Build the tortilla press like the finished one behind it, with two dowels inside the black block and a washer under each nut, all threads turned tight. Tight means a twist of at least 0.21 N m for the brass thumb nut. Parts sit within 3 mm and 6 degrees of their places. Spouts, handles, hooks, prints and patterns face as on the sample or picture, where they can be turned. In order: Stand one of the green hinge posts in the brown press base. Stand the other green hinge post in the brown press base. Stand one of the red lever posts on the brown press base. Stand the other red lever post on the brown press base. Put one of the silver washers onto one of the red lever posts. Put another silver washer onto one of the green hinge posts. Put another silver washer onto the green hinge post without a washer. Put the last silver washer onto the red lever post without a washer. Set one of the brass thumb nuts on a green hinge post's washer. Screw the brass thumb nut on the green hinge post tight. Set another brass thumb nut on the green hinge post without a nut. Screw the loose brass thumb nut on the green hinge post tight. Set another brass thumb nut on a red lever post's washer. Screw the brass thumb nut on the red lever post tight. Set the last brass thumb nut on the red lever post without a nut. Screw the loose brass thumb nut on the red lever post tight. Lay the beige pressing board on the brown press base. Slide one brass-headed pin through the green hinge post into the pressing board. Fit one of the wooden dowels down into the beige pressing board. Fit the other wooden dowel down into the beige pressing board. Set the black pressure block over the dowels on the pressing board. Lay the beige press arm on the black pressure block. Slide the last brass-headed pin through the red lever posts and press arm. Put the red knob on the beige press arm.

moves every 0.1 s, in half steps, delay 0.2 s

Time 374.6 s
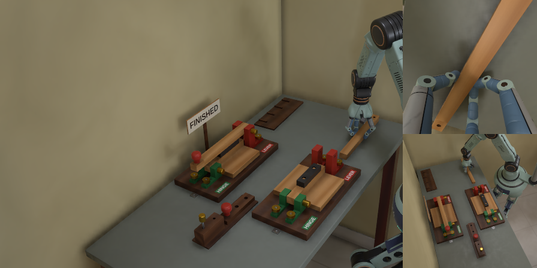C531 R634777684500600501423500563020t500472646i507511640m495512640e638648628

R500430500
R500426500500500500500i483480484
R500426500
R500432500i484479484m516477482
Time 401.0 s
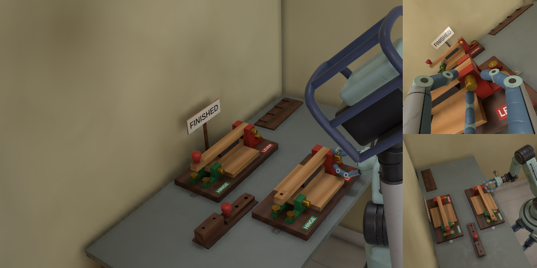C531 R596756613425522562539591516052t500463647i528517646m472516646e619660559

Rt500503500
hold
R505502496
R513502491
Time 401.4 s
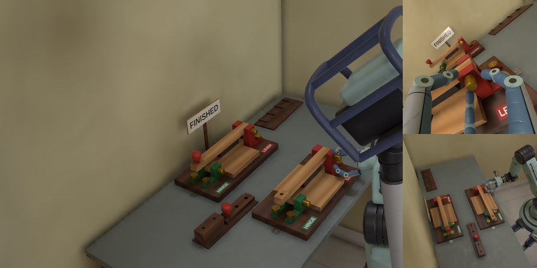C531 R596756613425522562539591516048t500468646i528516646m472516647e619660559

R520500484
R526498478
R529500476
R528496478
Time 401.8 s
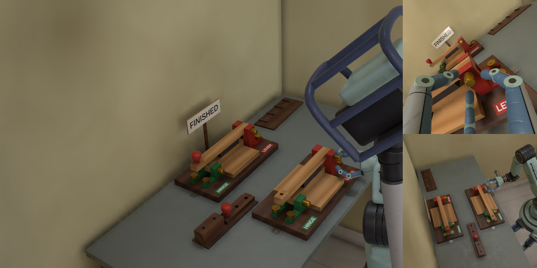C531 R600756610425522562540590516048t500468647i528516646m472516647e623660557

R519478486
R503454495
R486432496
R471424493502496497500
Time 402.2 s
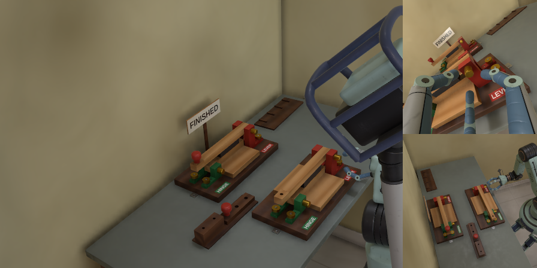C531 R605752606425522562539591516048t500468647i528516646m472516647e624656552

R440438483509482487500
R411460476514468478500
R393484475519456470500
R390498472524448463500
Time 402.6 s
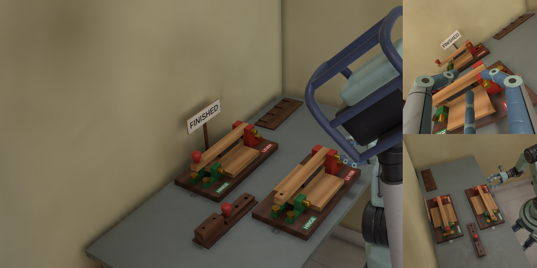C531 R594738603421525556544587523048t500468647i528516646m472516647e610646540

R394504473524442458500
R397506475525440457500
R401504477525440457500
R404502477525440457500
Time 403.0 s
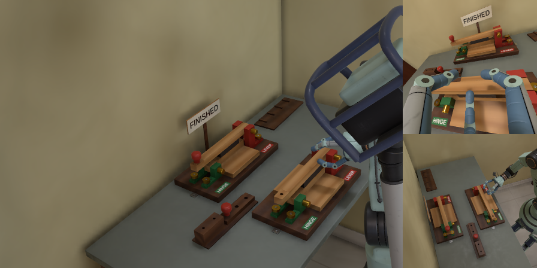C531 R571738596414542529550565556048t500468647i528516646m472516647e596643533

R408502477525440457500
R408502477527438458500
R410502478527440458500
R408502477525442457500
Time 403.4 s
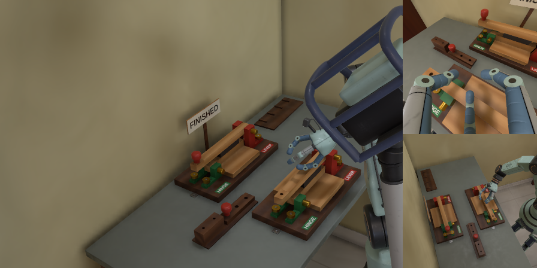C531 R549740590426567501533536587048t500468647i528516646m472516647e586641525

R405502475524442458500
R398504473525440457500
R395506471525442457500
R392506469526442460500
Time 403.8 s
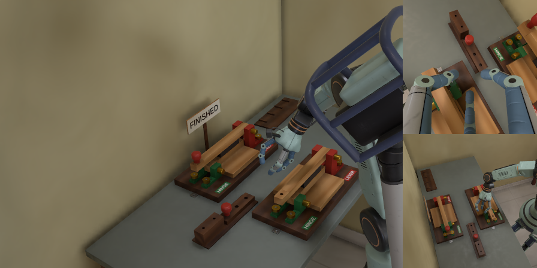C531 R529741584454588489497511599048t500468647i528516646m472516647e579641521

R392512469524448463500
R398522471519454467500
R416540475516464475500
R442556482511476483500
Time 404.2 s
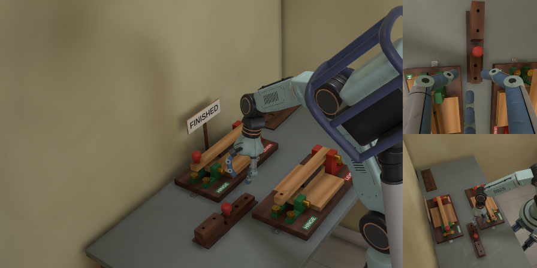C531 R506743577487599494458500591048t500468647i528516646m472516647e565647524

R471562489505486492500
R487562494
R497552498
R500540500
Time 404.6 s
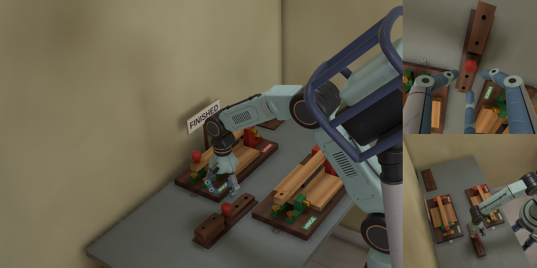C531 R495755574500600500444500583048t500468647i528516646m472516647e556653527

R502524501
R500508500
R500502500
hold
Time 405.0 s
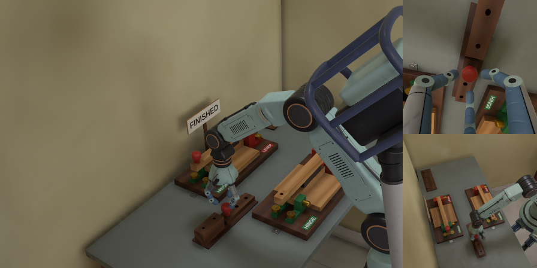C531 R495763574499600500444499583048t500468647i528516646m472516647e554655529

hold
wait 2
R501510498
R501522498
R501526498
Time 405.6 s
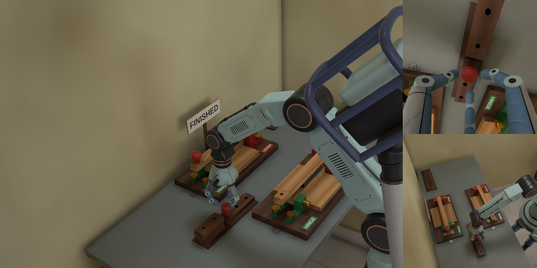C531 R495763574499600500444499583048t500468647i528516646m472516647e553655529

R500524500
R500520500
R500516500
hold
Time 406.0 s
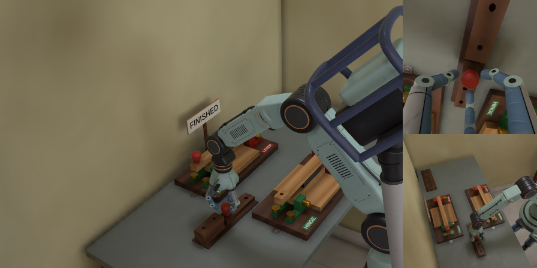C531 R495768574499600500444499583048t500468647i528516646m472516647e552657530

R500502500
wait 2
Rt500505500i496498500m505497500
hold
Rt500505500m505497500
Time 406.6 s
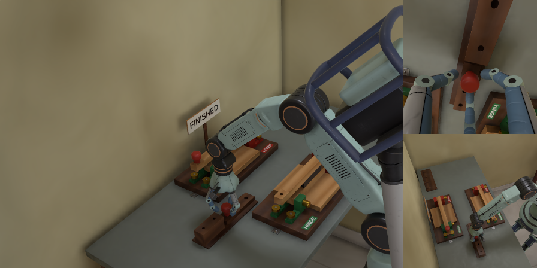C531 R495770574499600500444499583047t500468647i527516646m472516647e551657530

Rt500505500i496498500m505497500
Rt500505500i496498500m505497500
Rt500505500m505497500
Rt500501500i499500500m502499499
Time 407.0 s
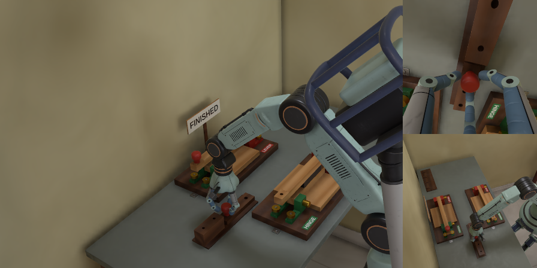C531 R495770574499600500444499583034t500475647i523513646m479512647e551657530

Rt500512495i485491493m516491492
Rt500523488i472483483m529483481
Rt500530481i464479472m536479471
R500498500t500529482i464480473
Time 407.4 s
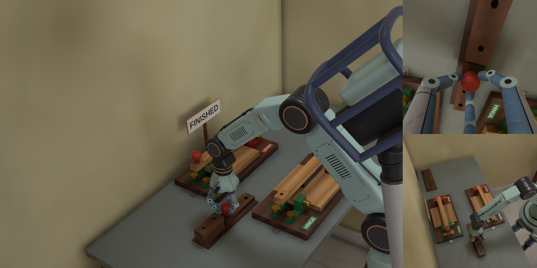C531 R495770574499600500444499583030t500477646i521512646m481511646e551657530

R500490500m535480472
R500480500t500528484
R500474500i465479473
R503464499
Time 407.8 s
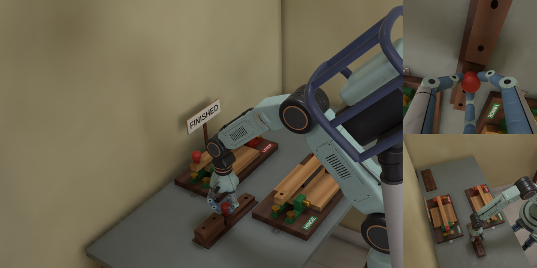C531 R495769574499600500444499583028t500479645i520512646m482511646e552657530

R508448498
R528442494
R555440488
R578444481
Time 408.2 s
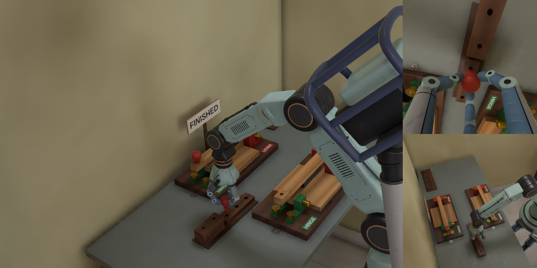C531 R497759573499600500444499583028t500479645i520512646m482511646e557652526

R592446478
R594448479
R591450480
R583456482
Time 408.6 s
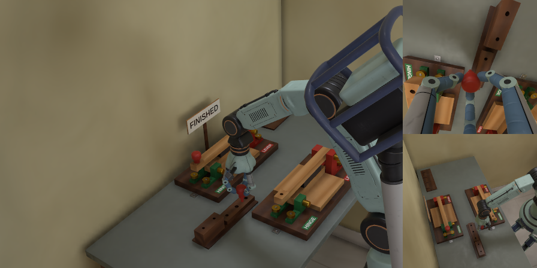C531 R515747570498600501444499583028t500479645i520512646m482511646e573642516

R575460483
R564466486
R555472488
R542490489
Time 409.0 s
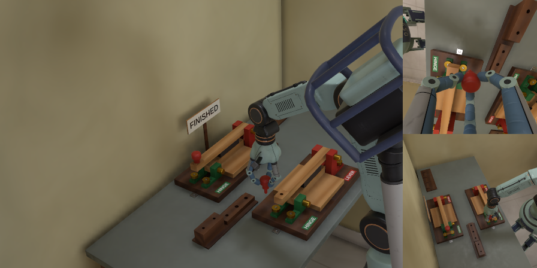C531 R532737566498600501444498583028t500479645i520512646m482511646e584637505

R528510494
R514518497
R504512500
R502504501
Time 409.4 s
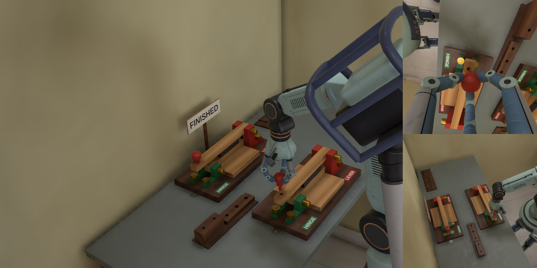C531 R540737564499600500444499583028t500479645i520512646m482511646e587636501

R500502500
hold
hold
hold
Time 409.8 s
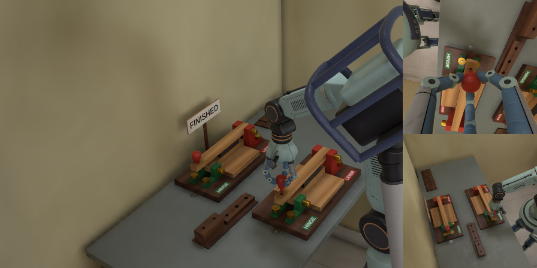C531 R541738564499600500444499583028t500479645i520512646m482511646e587636502

hold
R502504501499500502500
R503506502500500504500
R502506501
R500506500
R500512500
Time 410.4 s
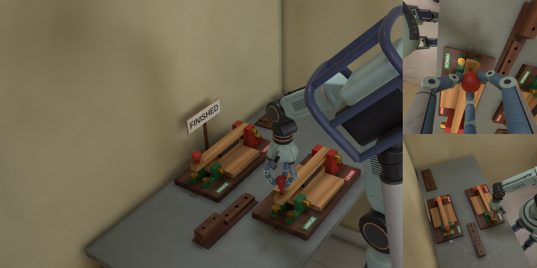C531 R541739564497600500444498583028t500479645i520512646m482511646e587636502

R500518500
R500520500
R500520500
R500524500
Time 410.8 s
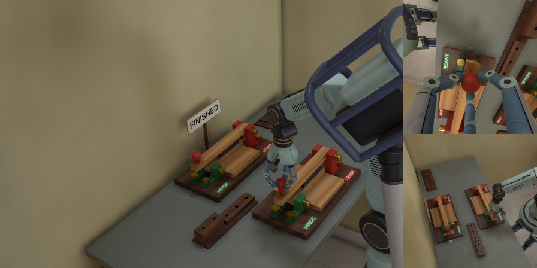C531 R541742564497600500444498583028t500479645i520512646m482511646e586636503

R502528501
R502532501
R500532500
R500524500
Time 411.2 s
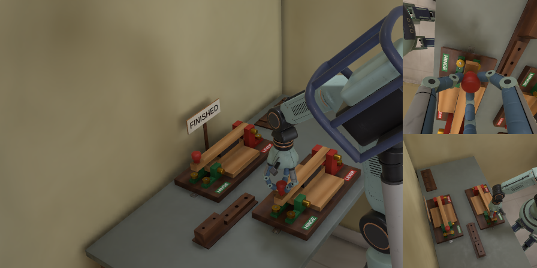C531 R541745564497600500444498583028t500479645i520512645m482511646e585637504

hold
R502510501
R502504501
R500502500
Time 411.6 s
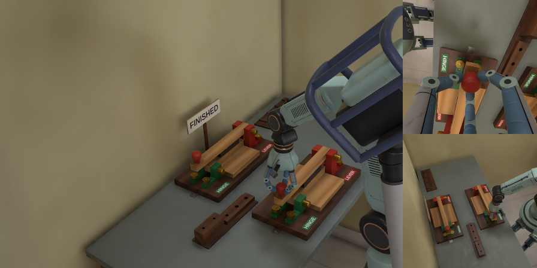C531 R541746564497600500444498583028t500479645i521512645m482511645e585637505

R500498500
hold
hold
Rt500522489i472484483m528484482
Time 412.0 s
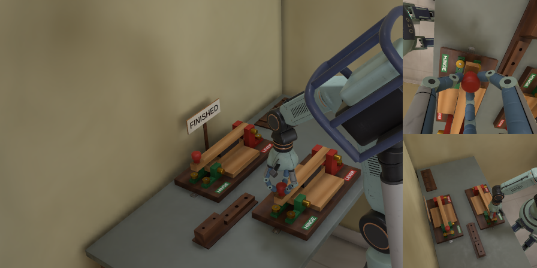C531 R541746564497600500444498583029t500478646i521512646m482511646e585637505

Rt500508497i490494496m510494496
Rt500499500i501500500m499500500
Rt500497500i502501500m498501500
Rt500495500i504502500m496502500
Rt500491500i507504500m491505500
Ri507504500m491505500
Ri503502500m494503500
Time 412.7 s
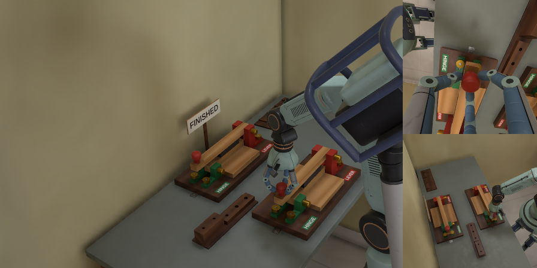C531 R541746564497600500444498583040t500472646i525515646m477514646e585637505

R500496500
R500480500
R500460500t500499501
R501438498i500500501
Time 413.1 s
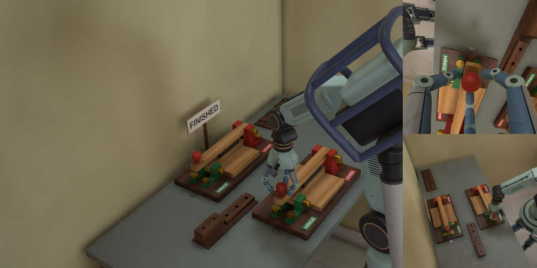C531 R541744564497600500444498583050t500468646i529517646m471517646e585637504

R501424498
R500418500
R503418499
R503426499
